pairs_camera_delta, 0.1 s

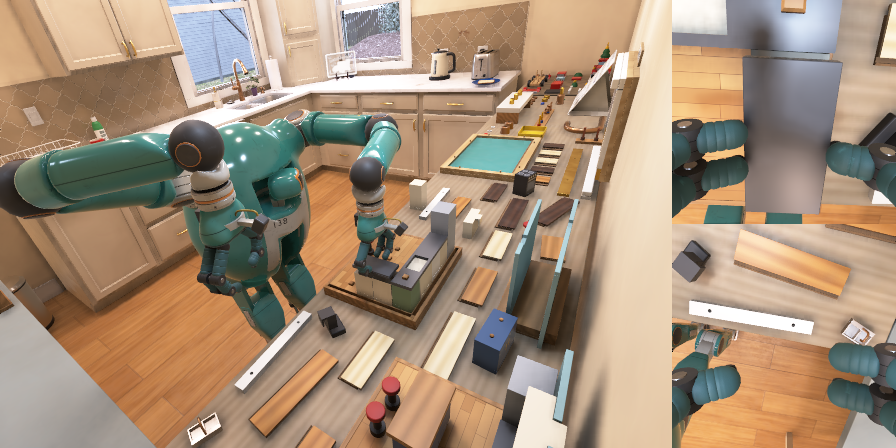R -159 92 599, 14 85 51, -35 52 -78, 48, tips 0 -33 131, 12 32 131, -12 32 131. L 95 98 834, 13 85 50, -57 48 -66, 43, tips 0 32 130, 12 -28 131, -12 -28 131. Base. Camera 639, -13 -85 -51

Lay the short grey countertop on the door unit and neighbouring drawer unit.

R: position x=+0 y=+0 z=+0 grip=+1 thumb thumb_x=+0 thumb_y=+0 thumb_z=+0 index index_x=+0 index_y=+0 index_z=+0 middle middle_x=+0 middle_y=+0 middle_z=+0 | L: position x=+0 y=+2 z=+1 grip=-15 thumb thumb_x=+0 thumb_y=-5 thumb_z=-2 index index_x=+0 index_y=+4 index_z=-1 middle middle_x=+0 middle_y=+4 middle_z=-1 | base forward=+0 left=+0 turn_left=+0.0
